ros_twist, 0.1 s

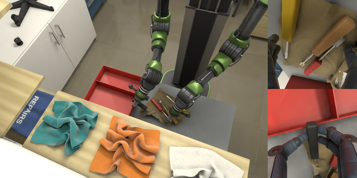R 506 -220 101, 1 -28 -96, -99 16 -5, 16, tips 0 -17 144, 12 16 146, -12 16 146. L 467 -11 33, -26 -16 -95, 96 -19 -22, 126, tips 0 74 145, 12 -73 147, -12 -73 146. Base. Camera 951 33 1183, -42 -24 -88, -38 92 -8

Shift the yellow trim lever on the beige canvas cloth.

right_twist: {linear: {x: -0.002, y: -0.017, z: 0.005}, angular: {x: -0.05, y: 0.02, z: -0.01}}
right_gripper: {position: 0.001}
right_thumb: {thumb_x: 0.000, thumb_y: 0.000, thumb_z: 0.000}
right_index: {index_x: 0.000, index_y: 0.000, index_z: 0.000}
right_middle: {middle_x: 0.000, middle_y: 0.000, middle_z: 0.000}
left_twist: {linear: {x: 0.000, y: 0.000, z: 0.000}, angular: {x: 0.00, y: 0.00, z: 0.00}}
left_gripper: {position: 0.126}
left_thumb: {thumb_x: 0.000, thumb_y: 0.000, thumb_z: 0.000}
left_index: {index_x: 0.000, index_y: 0.000, index_z: 0.000}
left_middle: {middle_x: 0.000, middle_y: 0.000, middle_z: 0.000}
cmd_vel: {linear: {x: 0.000, y: 0.000}, angular: {z: 0.00}}
